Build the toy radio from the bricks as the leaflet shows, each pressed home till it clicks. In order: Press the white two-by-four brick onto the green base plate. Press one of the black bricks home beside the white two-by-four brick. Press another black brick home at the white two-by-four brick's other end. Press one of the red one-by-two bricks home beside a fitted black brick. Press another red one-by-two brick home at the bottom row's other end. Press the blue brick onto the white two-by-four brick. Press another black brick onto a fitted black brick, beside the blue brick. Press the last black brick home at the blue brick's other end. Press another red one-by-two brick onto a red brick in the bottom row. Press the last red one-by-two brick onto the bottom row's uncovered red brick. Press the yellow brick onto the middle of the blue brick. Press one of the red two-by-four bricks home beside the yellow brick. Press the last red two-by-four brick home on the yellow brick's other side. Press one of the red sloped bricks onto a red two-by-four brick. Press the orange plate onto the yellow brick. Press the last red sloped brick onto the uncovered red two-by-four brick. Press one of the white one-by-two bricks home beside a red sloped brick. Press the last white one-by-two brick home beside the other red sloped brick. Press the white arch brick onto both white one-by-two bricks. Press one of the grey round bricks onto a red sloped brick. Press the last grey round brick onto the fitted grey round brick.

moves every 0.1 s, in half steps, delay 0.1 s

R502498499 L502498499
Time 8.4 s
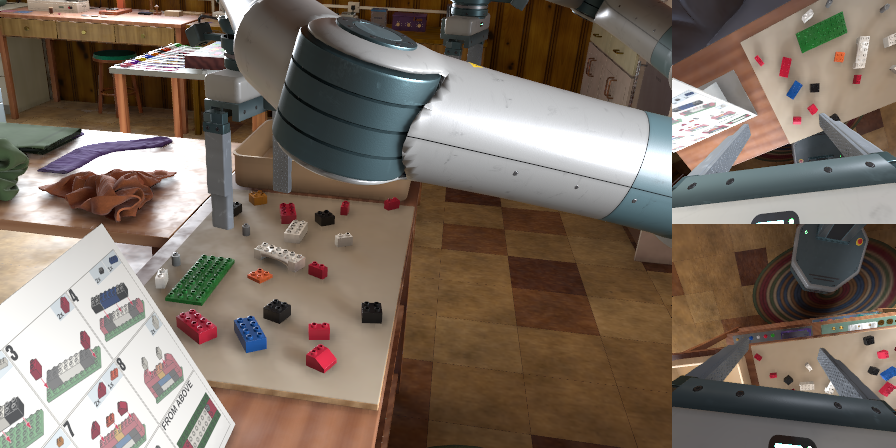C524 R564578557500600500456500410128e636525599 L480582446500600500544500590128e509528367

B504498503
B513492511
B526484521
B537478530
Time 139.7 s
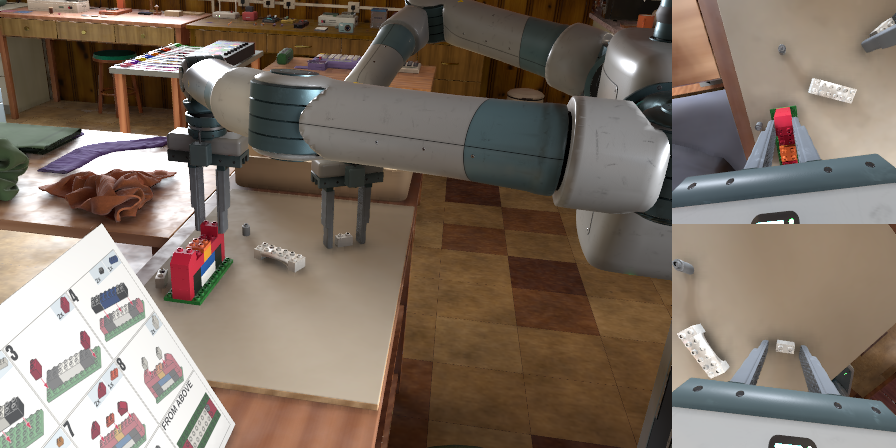C524 R512641543500600499593500537057e555538608 L452625520500600500598500480030e493551445

hold
hold
R502498499500500500460 L504498498500502500528
R502498499500500500460
R502498499500500500460
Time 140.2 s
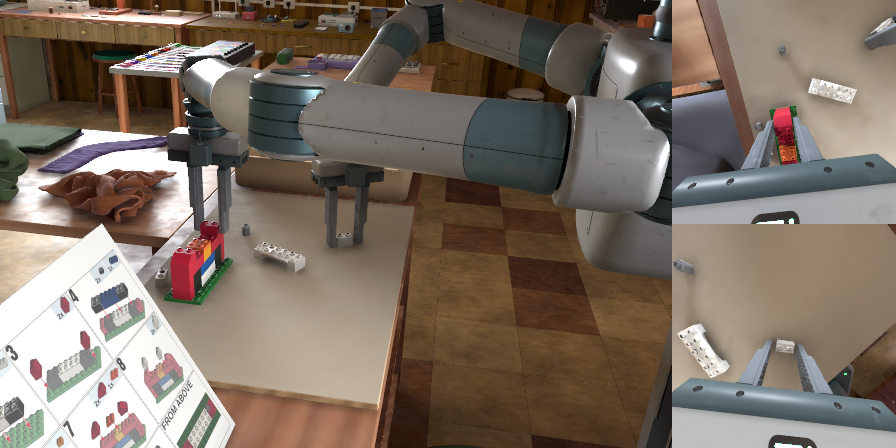C524 R513641543500600499593500537032e556538608 L453625520500600500598500480052e493551445

R501498497500500500490 L501498497
R501498497500500500490 L501496497
R501498497500500500490 L501484497
R501494497 L499470494502496499500
R497468495 L490454482502478499500
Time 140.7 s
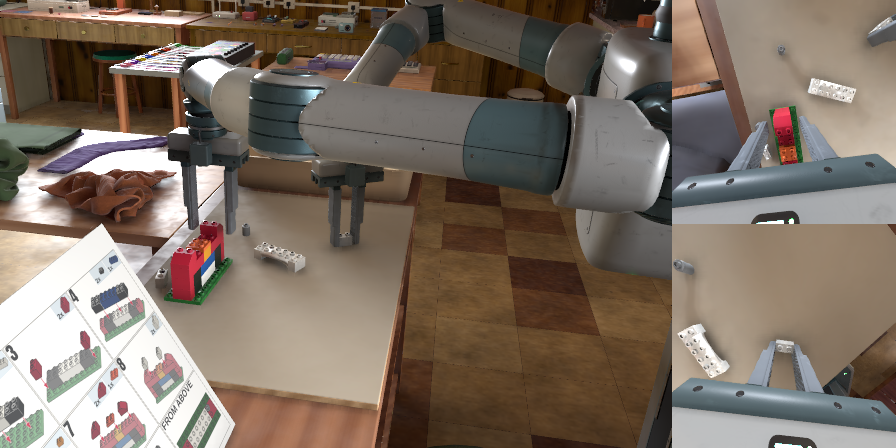C524 R513641543500600499593500537030e556538608 L453624520500600500598500479058e493551445

R485438490500504500500 L480446463500454500500
R451422472500514500500 L463452436500418500500e491476466
R411424453502526499500 L449464414500390500500e489476451
R375432434502534499500 L437478397500368500500
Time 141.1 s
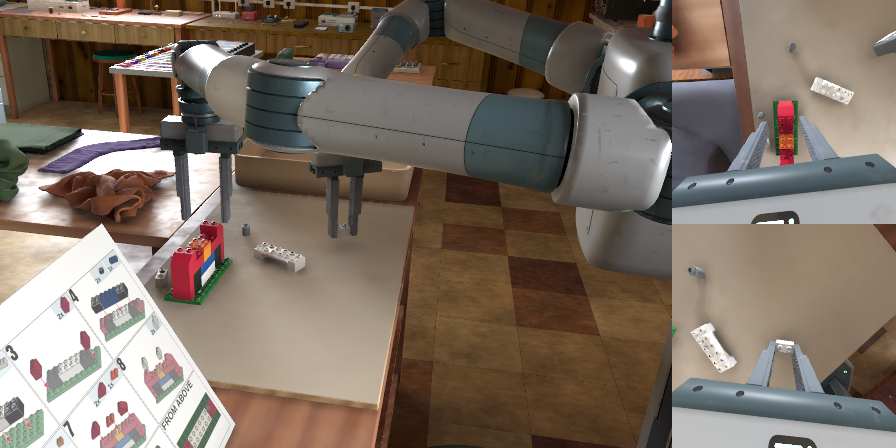C524 R509633542500600499594501534030e554533605 L449617515500600500600500506058e492546439

R356438424502538499500 L432490391500360500500
R348440421501542502500 L431498390500356500500
R348440421499542503500e417488377 L435508392500358500500e492506452
R351442424500542504500 L440526398500366500500
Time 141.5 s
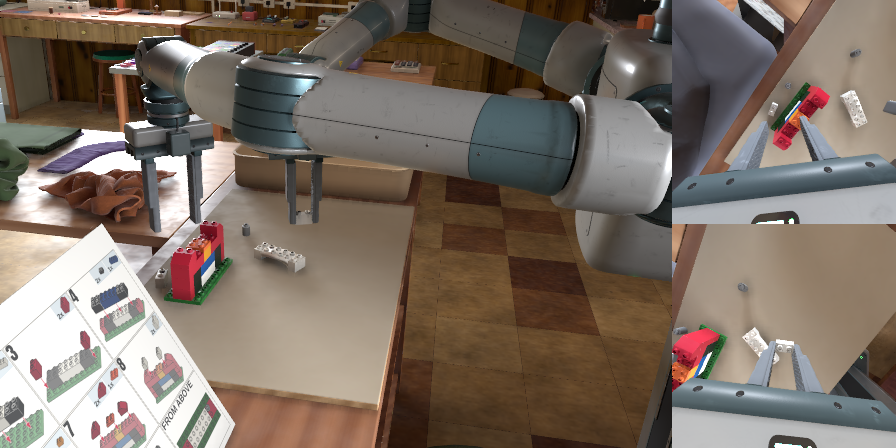C524 R490624532501600500599499517030e544531593 L439615501500600500577500564058e491545432

R354446425500540504500 L446542409500380500500
R364460430501538502500 L455550422500398500500
R377478437501534502500 L464548438500418500500
R398494446499528503500 L478534460500446500500
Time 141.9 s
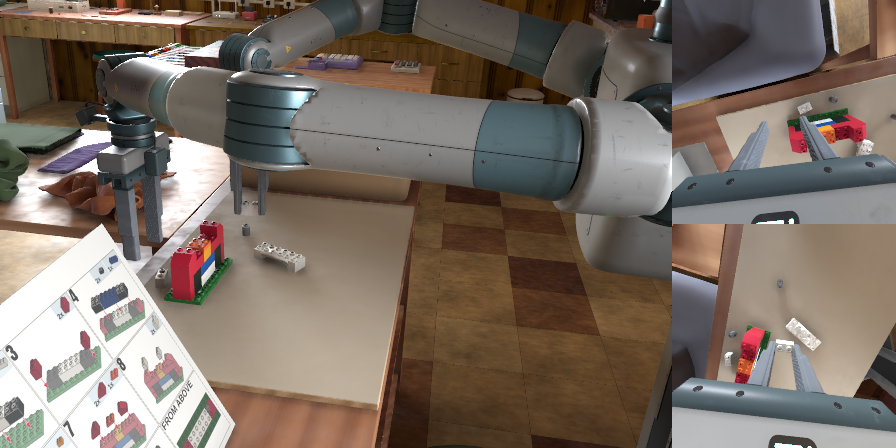C524 R464616519501600500600499493030e530531567 L429621485500600500514500599058e489549423

R418506458500522504500
R447514474500514504500
R473518488
R492514498501504502500
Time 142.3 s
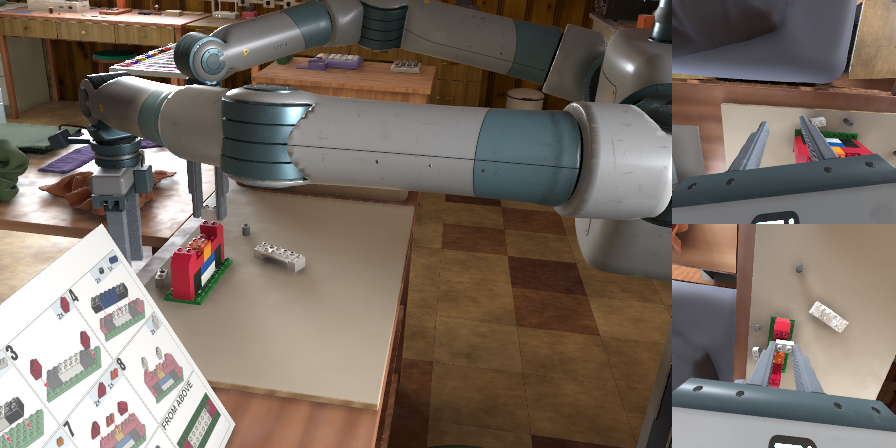C524 R452616513501600499598499482030e525535556 L427625481500600501496499600058e489551422

hold
hold
R503500501
hold
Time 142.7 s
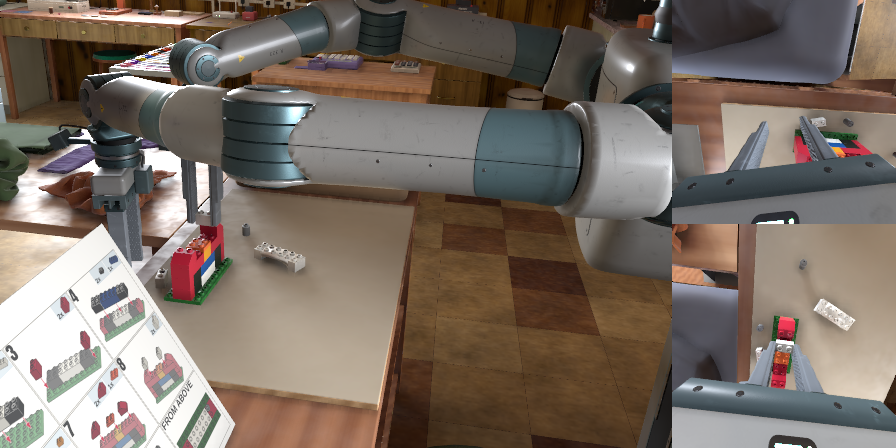C524 R451618512500600500598500480030e525536555 L427625481500600500496500600058e489551422

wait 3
R504498503 L504498503
L505498504
R506498503
hold
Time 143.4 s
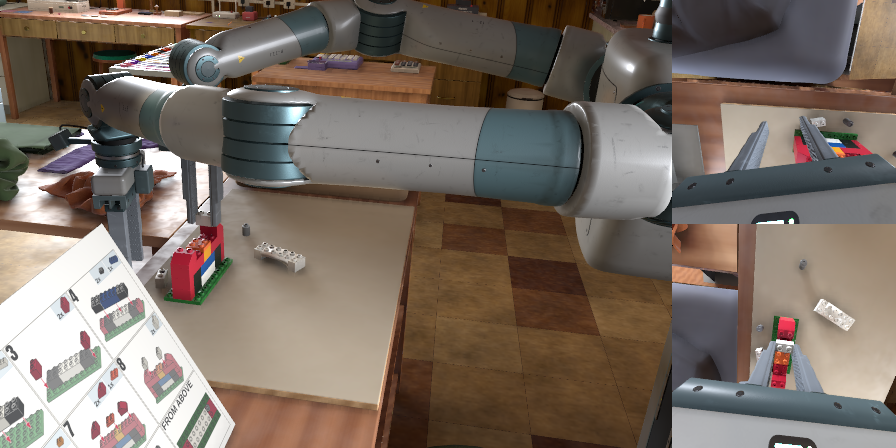C524 R451618512500600500598500480030e525537555 L427625481500600500496500600058e489551422

hold
R503498501
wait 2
R503512501500498500500
R503524501500496500500
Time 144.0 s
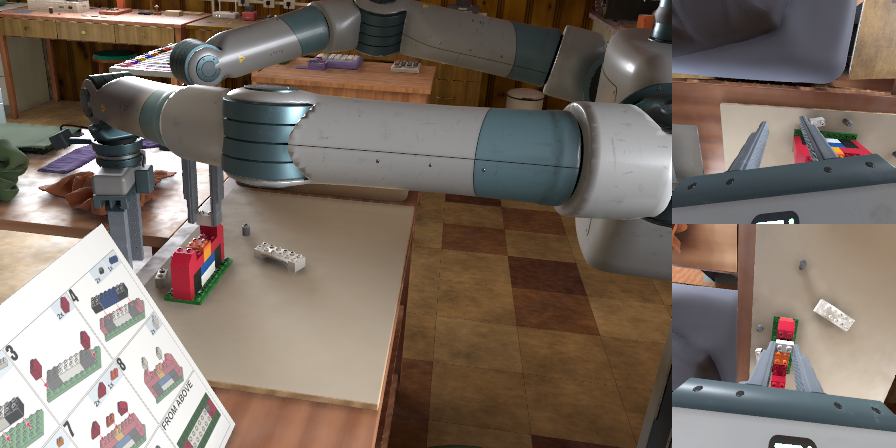C524 R451618513500600500598500480030e525537555 L427625481500600500496500600058e489551422

R504536503
R502538504
R499524507
R499510507
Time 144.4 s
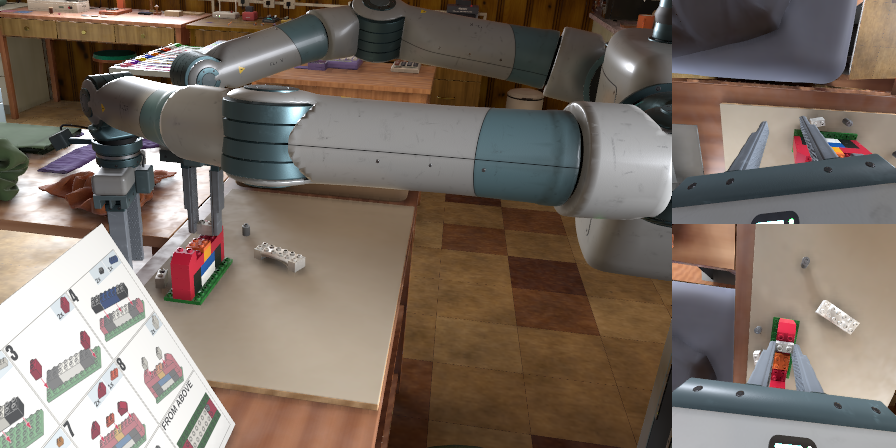C524 R451624513500600500598500482030e524539555 L427625481500600500496500600058e489551422

R501498502
R503498496
R508498498
R510500501
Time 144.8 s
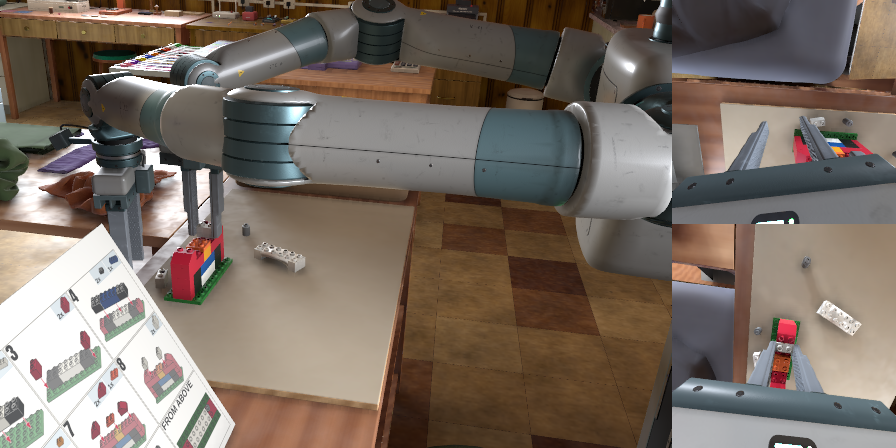C524 R451624513500600500598500482030e524540555 L427625481500600500496500600058e489551422

R505500504
R498504505
R499516503
R503528501
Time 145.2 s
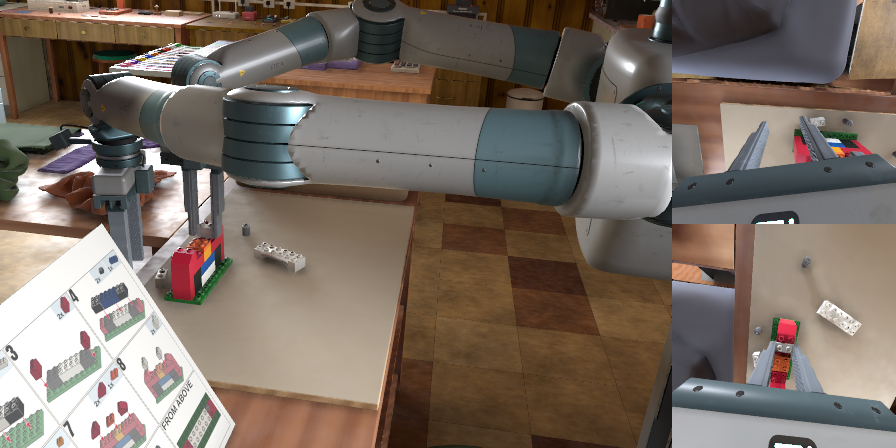C524 R451624513500600499598500482030e524540556 L427625481500600500496500600058e489551422

R504530500
R504524500
R504512500
R504502500
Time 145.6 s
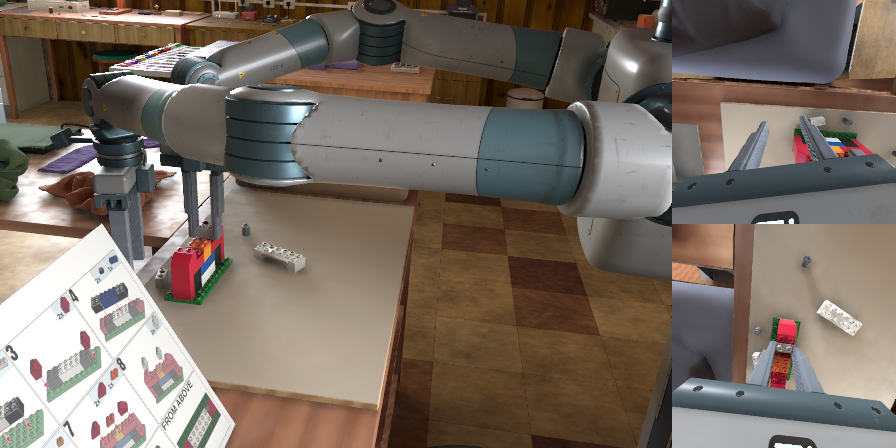C524 R451625513500600500598500482030e524541555 L428625481500600500496500600058e489551422

R504498500
hold
hold
hold
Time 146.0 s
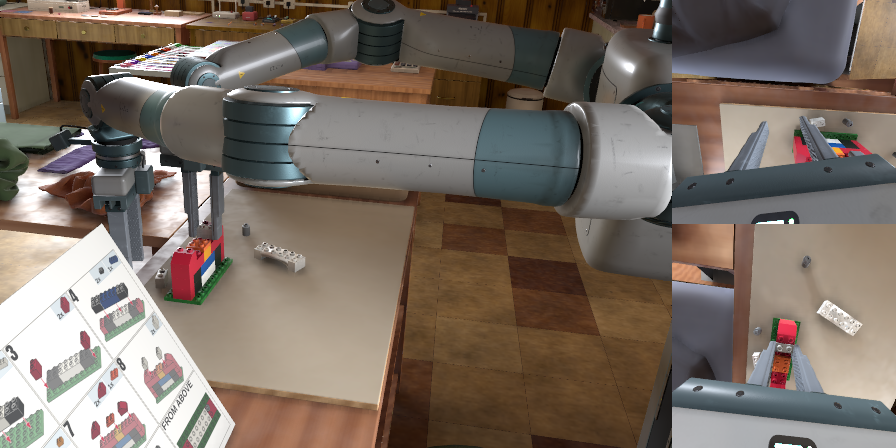C524 R451625513500600500598500482030e524541555 L427625481500600500496500600058e489551422

hold
hold
R503498501500500500528
hold
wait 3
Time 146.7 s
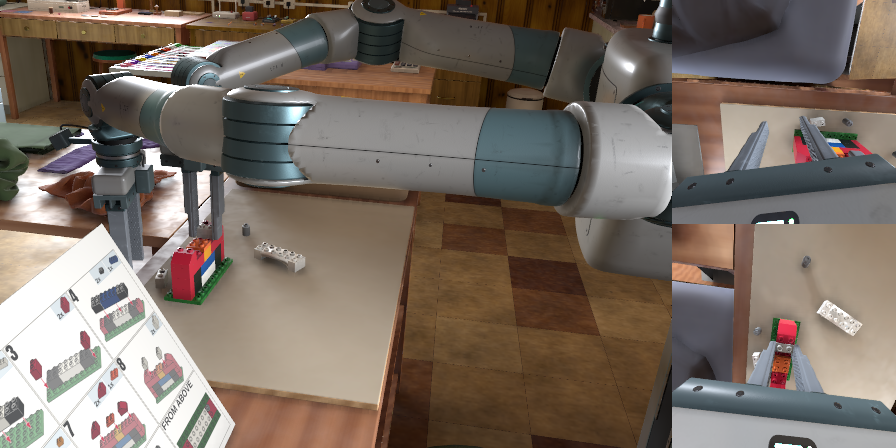C524 R451625513500600500598500482042e524540555 L427625481500600500496500600058e489551422

hold
R503496501
R503484501
R505470502500498500500
R519452506500482500500
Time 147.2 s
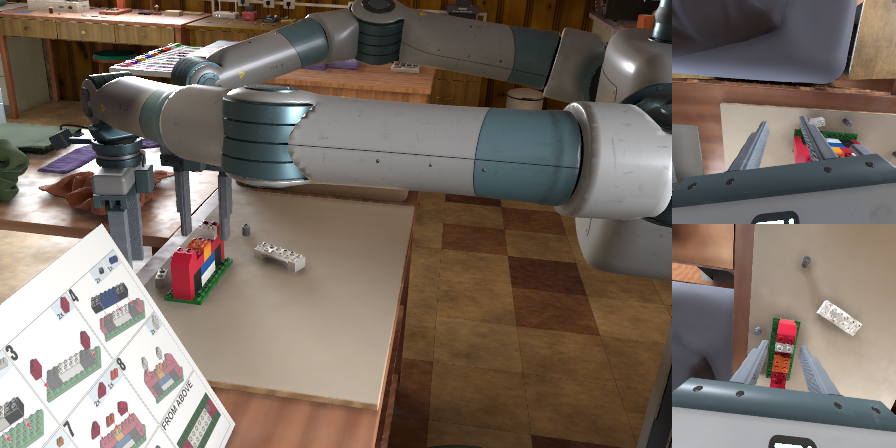C524 R451624513500600500598500482058e524540555 L427625481500600500496500600058e489551422

R539444513500462500500 L505498504
R571452525500428500500 L511506528
R599472535500398500500 L519516556
R618502541500380500500 L525530580e507522580
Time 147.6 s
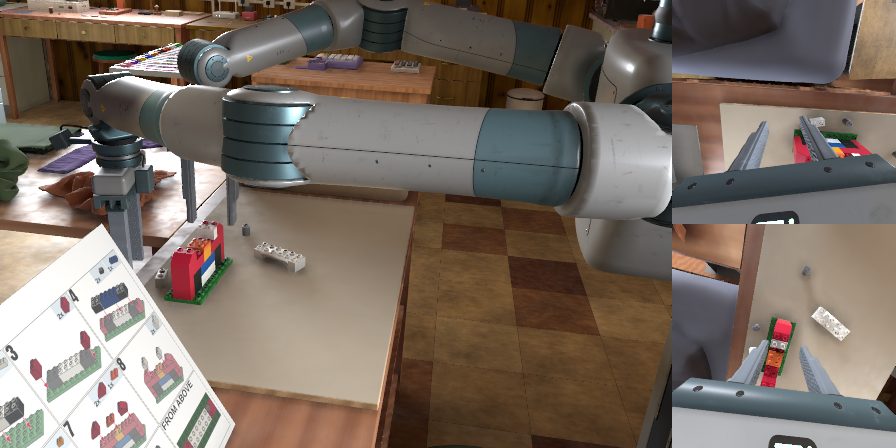C524 R455618514500600500600500498058e527535561 L427625482500600500496500600058e489551423

R620528541499374498500 L529538591e511526592
R609558537499386498500 L526540586
R591582530499404498500e527546570 L523538572
R571590521499428498500e517546548 L516526546
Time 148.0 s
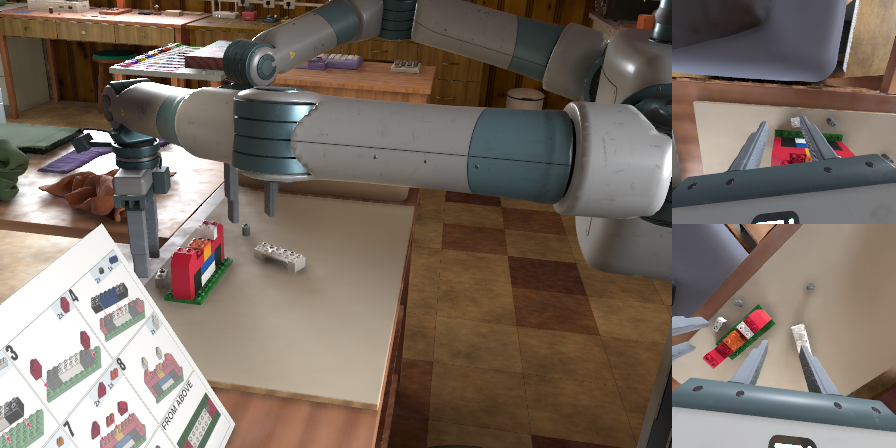C524 R473620521499600500582501558058e534534578 L431630495500600500496500600058e491554434

R553582514500448500500e511542533
R533556507500468500500e505532518
R520530503e499526507
Re497514499
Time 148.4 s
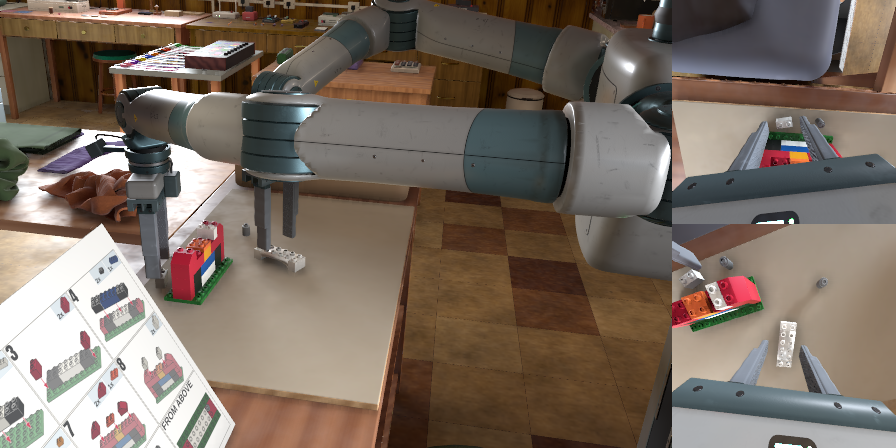C524 R482634524499600499557501582058e537540585 L433634501500600500496500600058e492556439

R504502500
hold
hold
hold
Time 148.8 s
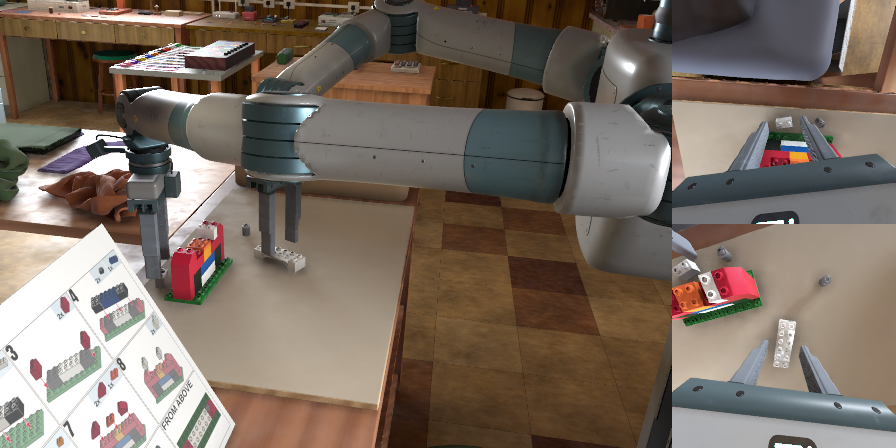C524 R483634524499600499555501583058e537541585 L433634501500600500496500600058e492556439

hold
R501498497
L503498496
hold
R501498497
hold
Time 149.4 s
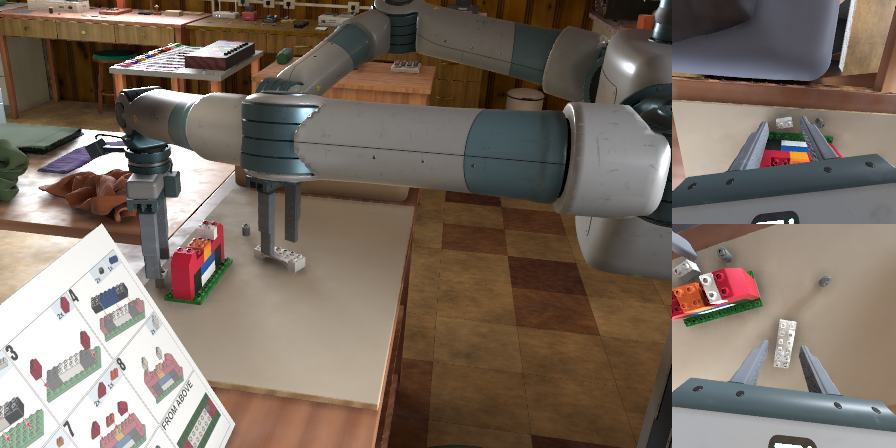C524 R482634524499600499556501583058e537541585 L433634500500600500496500600058e492556439

hold
L501510497
L499524498
L499532498
L501532497
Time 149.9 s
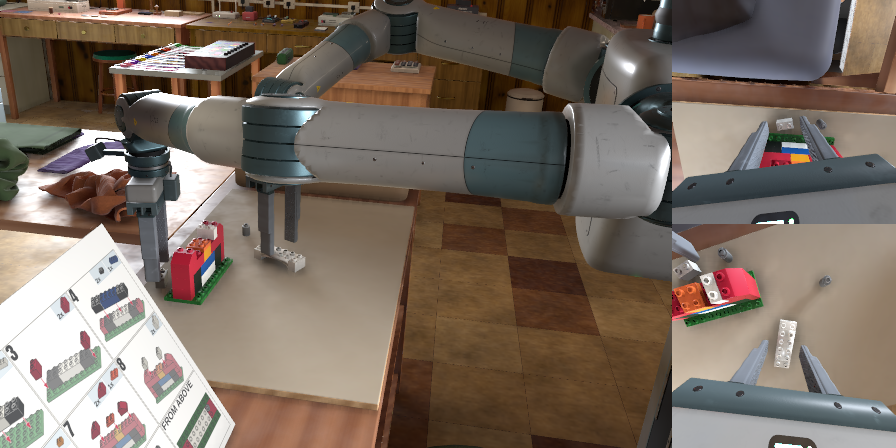C524 R482634524499600499556501583058e537541585 L432637500500600500496500600058e492558440

L502524499
L504514498
hold
hold
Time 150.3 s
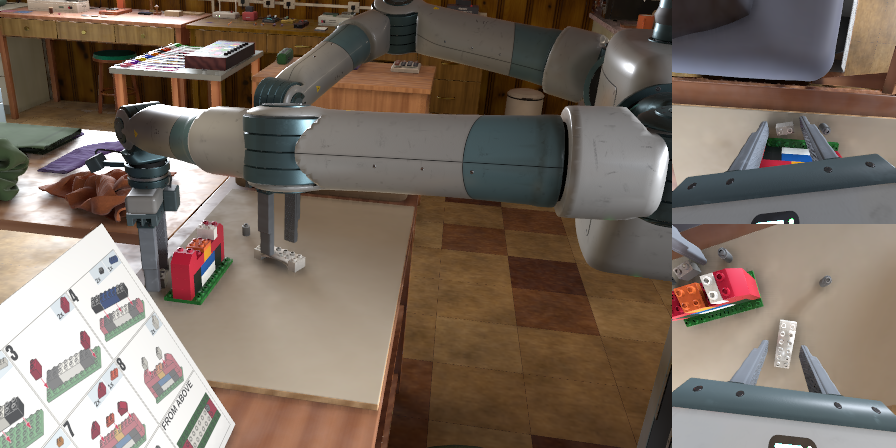C524 R482634524500600499556501583058e537541585 L432640500500600500496500600058e492560440

hold
L504498498500500500460
L504498498500500500460
L504498498500500500460
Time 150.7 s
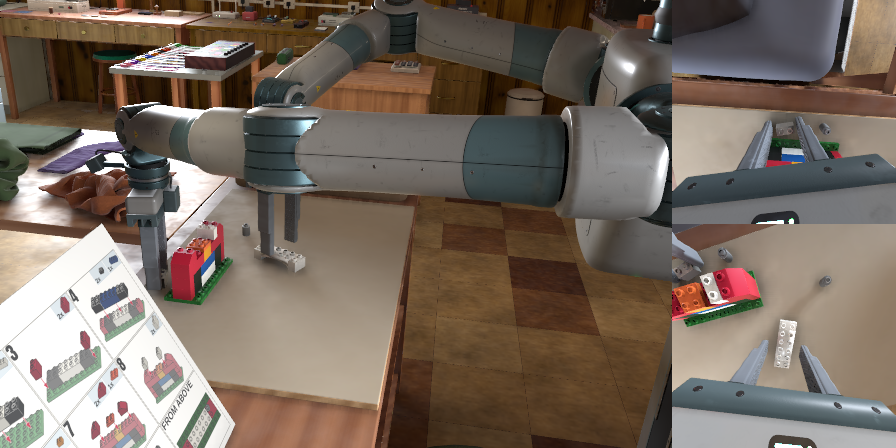C524 R482634524499600499556501583058e537541585 L432640500500600500496500600031e492560440

L504498498500500500490
L504494498500500500490
L504466500500504500490
L506434499500512500500
L514396497500542500500
L528378494500576500500e493430474
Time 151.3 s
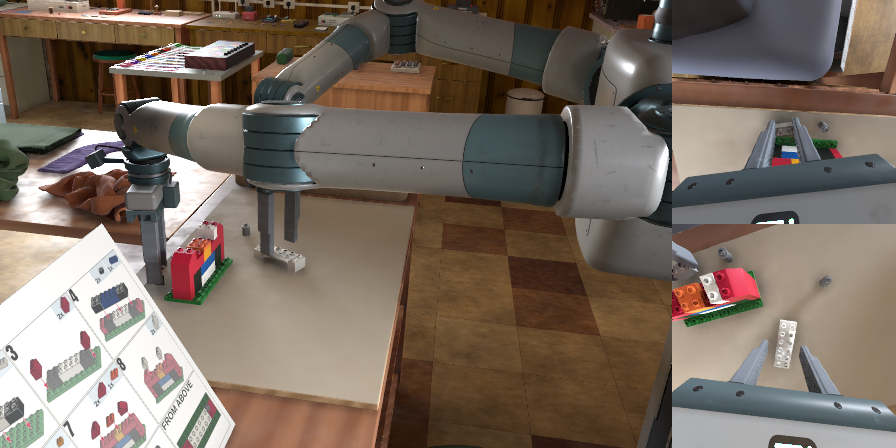C524 R482634524500600499556501583058e537541585 L432635501500600500500500600030e492556439

L535382490500606500500
L543398490500622500500
L546434489500628500500
L545462491500630500500e495484466
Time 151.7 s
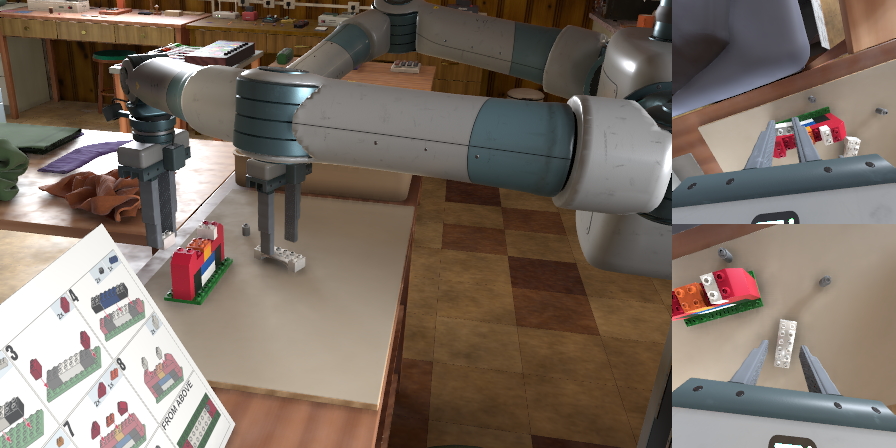C524 R482634524499600499556501583058e537540585 L437618499500600500551500586030e490546431

L544486490499630498500e499492469
L543494490499626498500
L538498491500616500500
L536500492500604500500
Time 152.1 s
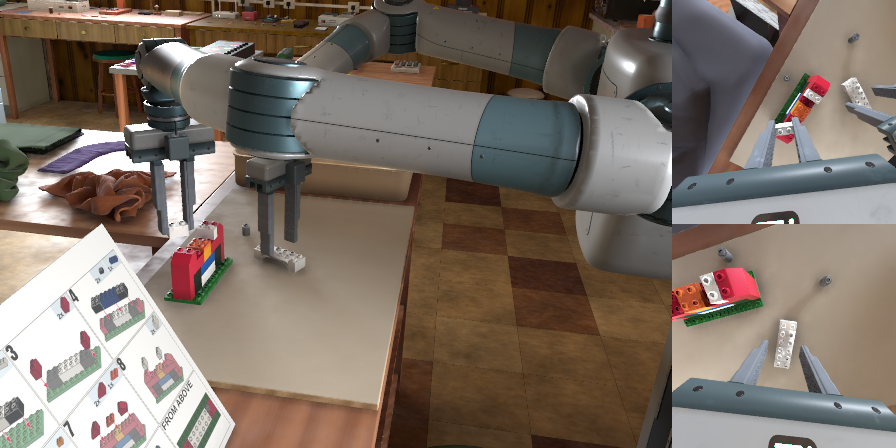C524 R482634524500600499556501583058e537541585 L443615498500600500591500542030e490545427

L530502493500586500500
L524504494500570500500
L516508496500546500500
L510514497
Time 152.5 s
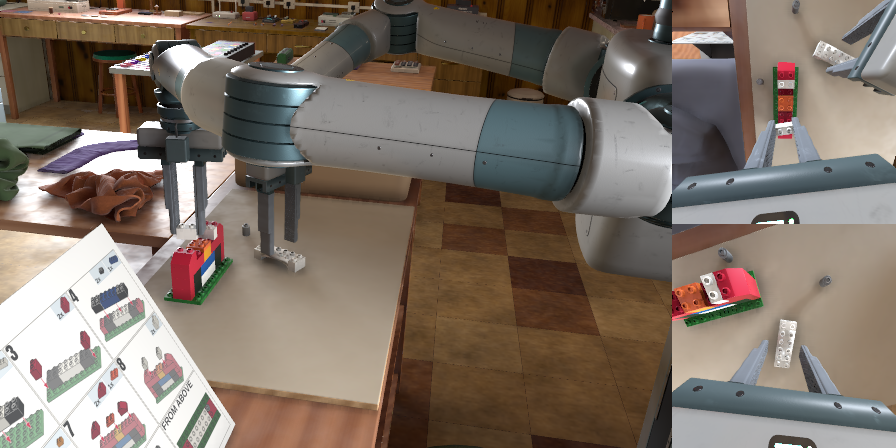C524 R482634524499600499556501583058e537541585 L448616497500600500599500489030e490546422

hold
hold
hold
hold
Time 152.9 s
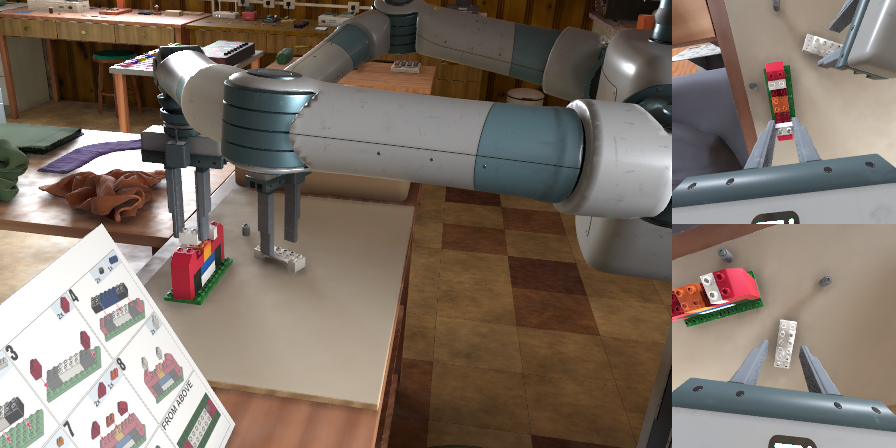C524 R482634524499600499556501583058e537541585 L448617497500600500598500482030e489547422

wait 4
L500512500500502500500e500508512
L498526501e500510513
L498538501e501518511
L499538498e499526507
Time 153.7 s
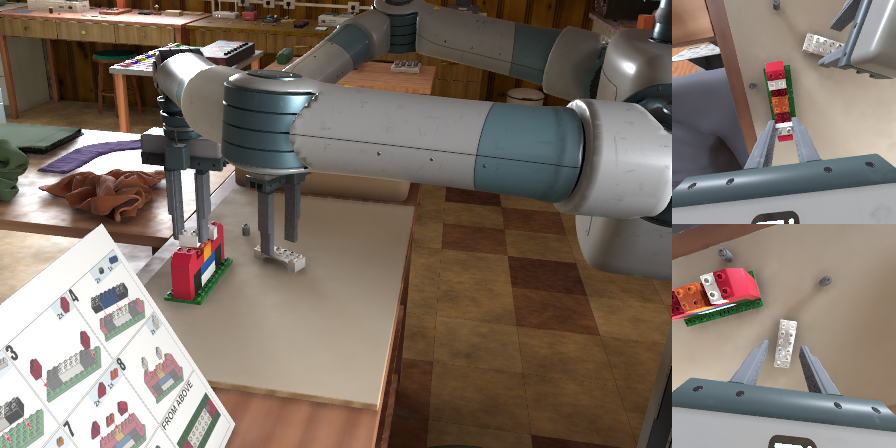C524 R482634524499600499556501583058e537541585 L448619497500600500598500481030e489547422

L503522494e497518504
L507508492
L505500497
L503500505
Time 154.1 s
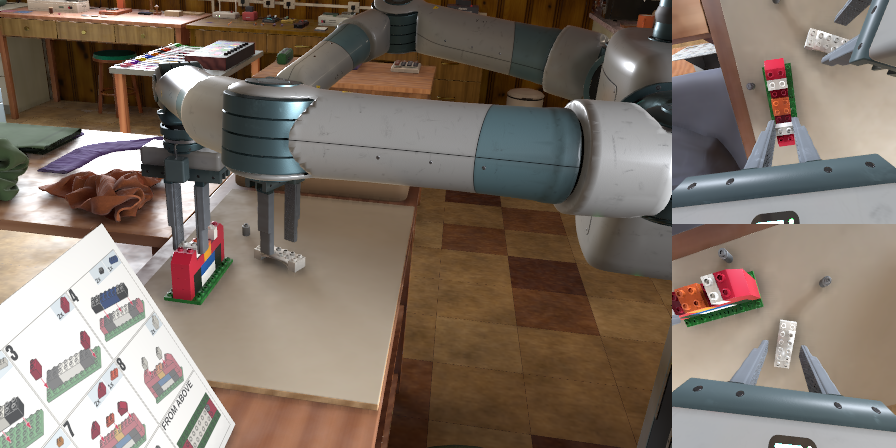C524 R482634524499600499556501583058e537541585 L448623497500600500598500481030e489549422

L496500502
L495500498
L502500495
R503500501 L508504493
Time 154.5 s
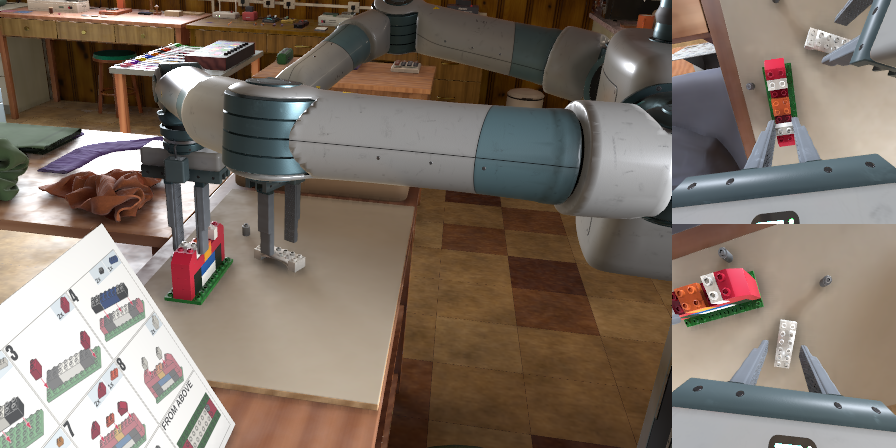C524 R482634524499600499556501583058e537541585 L448623497500600500598500481030e489549423

R500512500 L507516496
R501524502 L502528499
R502532499 L502530499
R502532499 L502524499
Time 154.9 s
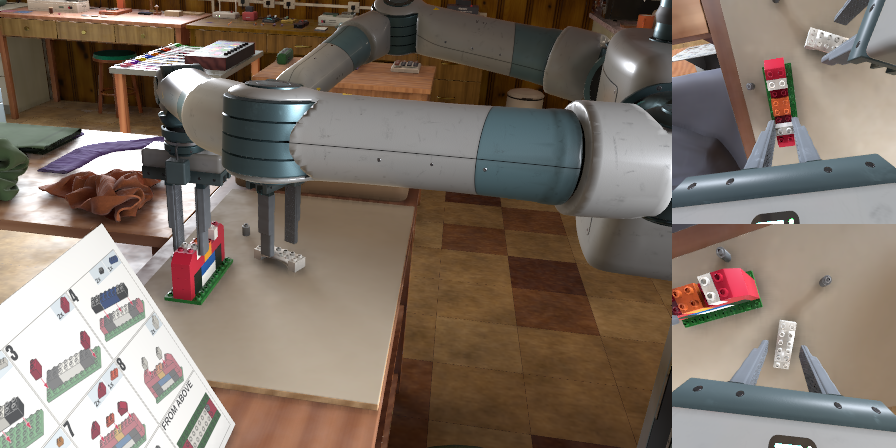C524 R482636524500600499556501583058e536542585 L448624497499600500598501481030e489550422

R500526500 L502512499
L502502499
R500508500 L502498499
hold
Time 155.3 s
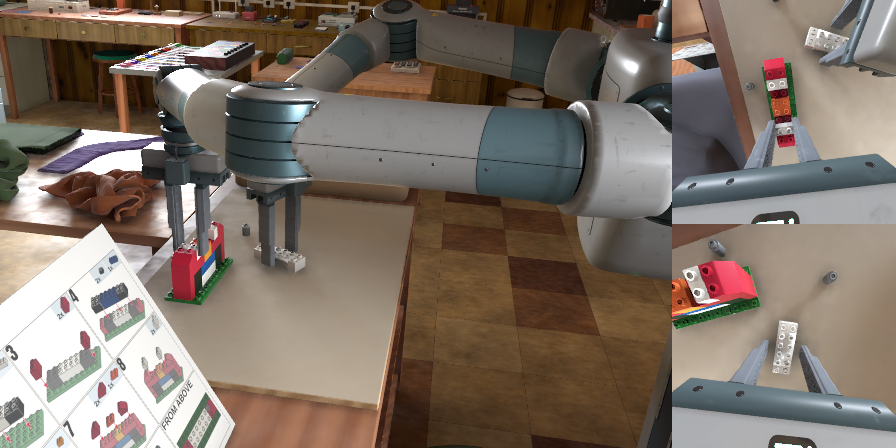C524 R482640524499600499556501583058e536545585 L448624497500600500598500481030e489550423

hold
hold
R502498499502500499460 L502498499500500500528
R502498499502500499460
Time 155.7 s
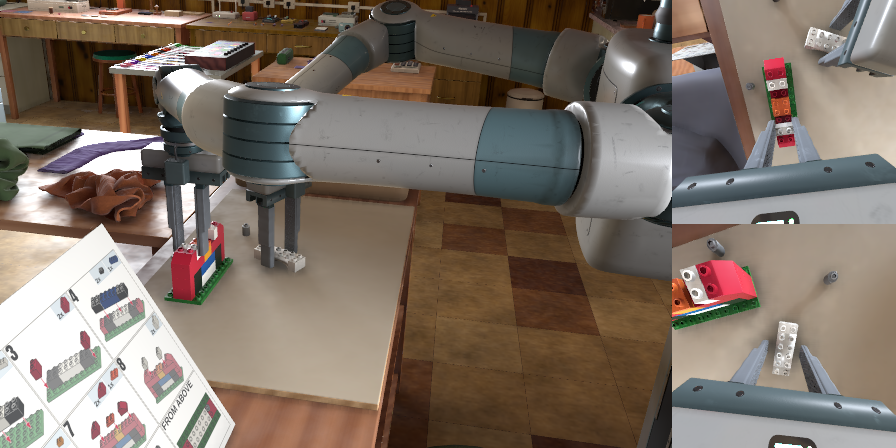C524 R482641524499600499556501583058e536545585 L448624497500600500598500481030e489550422

R502498499500500500460
R503498501500500500490
R503492501500500500490 L501494497500502500500
R500468500500500500490 L495470491500510500500
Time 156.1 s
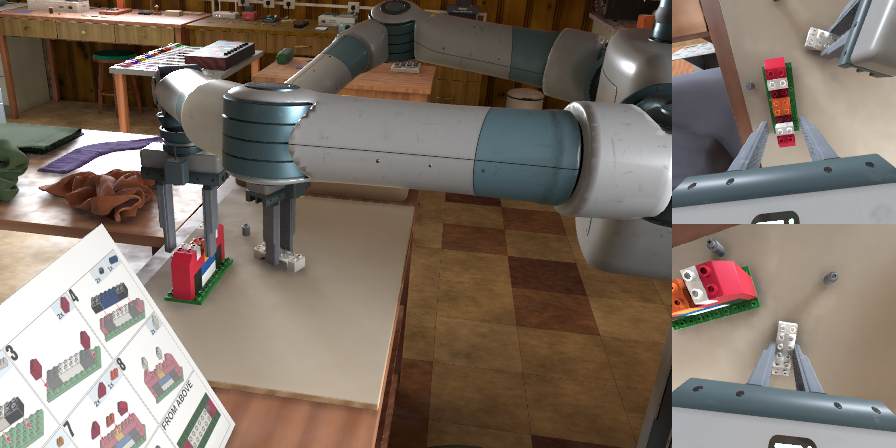C524 R482641524500600500556500583030e536545584 L448624497500600500598500481058e489550423

R495438496500506500500 L485446481500524500500
R478406485500524500500 L464440458500552500500e503470485
R458388473500544500500 L444452435501580502500
R434384458500568500500 L426480415500604500500
